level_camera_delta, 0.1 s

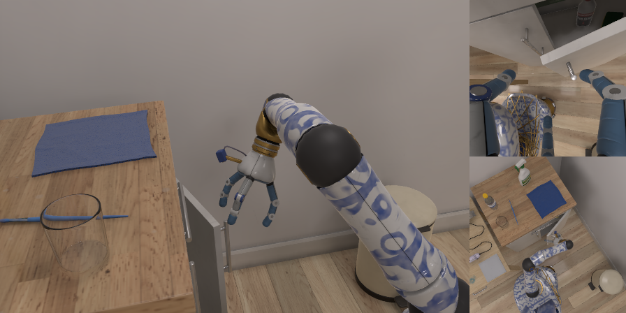R -17 622 806, -38 86 -34, 28 46 85, 113, tips 0 -65 147, 56 32 147, -56 32 147. Camera 1326, -3 50 86, 100 5 0

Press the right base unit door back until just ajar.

R519462512500500500513t500494500i506503500m494503500
